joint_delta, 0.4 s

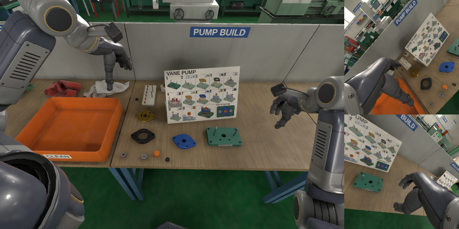R joints 23 50 -24 101 19 -108 13, 539 -218 313, 0 -1 -100, 100 0 0, 50, tips 15 14 124, 24 79 125, 6 79 125, -10 41 66, -21 39 60. L joints 69 90 -51 106 78 -97 32, 455 310 430, 0 0 -100, -100 0 0, 96, tips 15 12 123, 21 -106 124, 4 -106 125, -13 -107 122, -28 -104 102. Torso joints 653. Base. Head 17 48. Camera 102 26 713, 64 20 -74, 29 -96 0

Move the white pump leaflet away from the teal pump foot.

R499501499497500501500499t500500500i500500500m500500500r500500500l500500500 L499500499498499501498500 B571474538
